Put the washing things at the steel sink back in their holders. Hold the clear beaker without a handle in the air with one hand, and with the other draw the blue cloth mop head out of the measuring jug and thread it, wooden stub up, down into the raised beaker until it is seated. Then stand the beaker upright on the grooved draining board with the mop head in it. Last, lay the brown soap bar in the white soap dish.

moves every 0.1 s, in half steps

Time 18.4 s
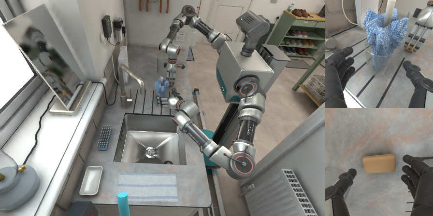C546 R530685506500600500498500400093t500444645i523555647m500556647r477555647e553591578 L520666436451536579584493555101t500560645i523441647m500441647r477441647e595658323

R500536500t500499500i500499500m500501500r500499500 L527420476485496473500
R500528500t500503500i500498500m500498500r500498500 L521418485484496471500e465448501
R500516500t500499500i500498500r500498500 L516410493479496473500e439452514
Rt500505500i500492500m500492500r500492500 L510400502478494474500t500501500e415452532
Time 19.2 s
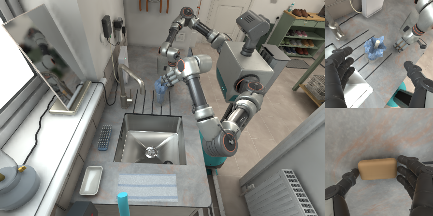C546 R530690506500600500498500400077t500450645i523545647m500545647r477545647e551593577 L526625436461572557573486567103t500562645i523441647m500441647r477441647e567632333

Rt500501500i500498500m500499500r500498500 L498390527476490492500
Rt500506500i500496500m500496500r500496500 L497394528476488495500
Rt500511500i500495500m500494500r500495500 L497402528477488497500
Rt500510500 L497412525480488497500e473400567
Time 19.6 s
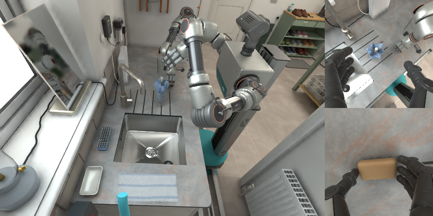C546 R530690506500600500498500400076t500450645i523544647m500544647r477544647e551593577 L525604441460582541566495575103t500562645i523441647m500441647r477441647e553610350

Rt500512500i500492500m500493500r500492500 L497430520484490498500e495410549
Rt500512499m500492499 L498446516489492500500e506426533
L498470507493496501500e508454517
L500490503
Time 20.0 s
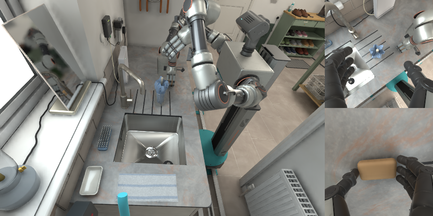C546 R530690506500600500498500400075t500450645i523543647m500543647r477543647e551593577 L525594443459585533563500578103t500562645i523441647m500441647r477441647e553595358

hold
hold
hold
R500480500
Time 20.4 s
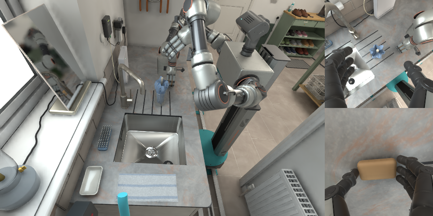C546 R530689506500600500498500400075t500450645i523543647m500543647r477543647e551594577 L525594443459585533563500578103t500562645i523441647m500441647r477441647e553594358

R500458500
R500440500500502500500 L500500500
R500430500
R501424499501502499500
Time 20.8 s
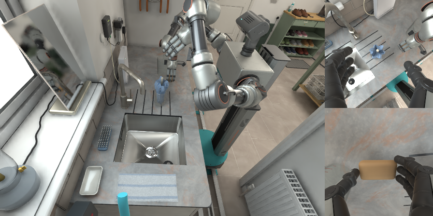C546 R530676506500600500497500400076t500451645i523538647m500545646r477543647e555588580 L524594443459585533563500578103t500562645i523441647m500441647r477441647e553594358

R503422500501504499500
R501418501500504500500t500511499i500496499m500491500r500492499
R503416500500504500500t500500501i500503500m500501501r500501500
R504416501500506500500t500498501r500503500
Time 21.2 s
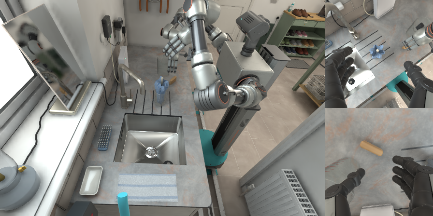C546 R530658507500600500494500400057t500462645i523536646m500536647r477536646e560581582 L524594443459585533563500578103t500562645i523441647m500441647r477441647e553595358

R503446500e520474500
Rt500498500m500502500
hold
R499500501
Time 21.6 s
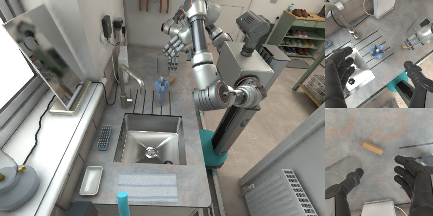C546 R531653507500600500493500400062t500459645i523539647m500539647r477539647e563578582 L524594443459585533563500578103t500562645i523441647m500441647r477441647e553595358

R500500500t500497501i500506501m500503501r500506501
Rt500489503i500523501m500513502r500523501
Rt500474502i500543495m500525502r500544495
Rt500470500i500550487m500528500r500550487
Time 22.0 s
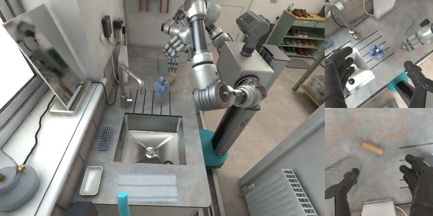C546 R531653507500600500493500400094t500445648i523569647m500556649r477569647e563578582 L525594443459585533563500578103t500562645i523441647m500441647r477441647e553595358

Rt500475498i500540483m500519499r500540483
Rt500487498i500522487m500513497r500521488
Rt500493498i500512491r500512491
Rt500495498
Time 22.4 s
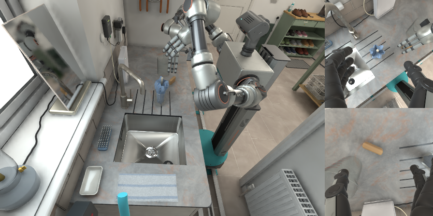C546 R531653507500600500493500400126t500426646i523601631m500573647r477600631e563578582 L525594443459585533563500578103t500562645i523441647m500441647r477441647e553595358

Rt500499499m500501500
R500500500504492499500i500501499
R500502500509482497500m500499500
R501506499513474496500t500501500m500496501
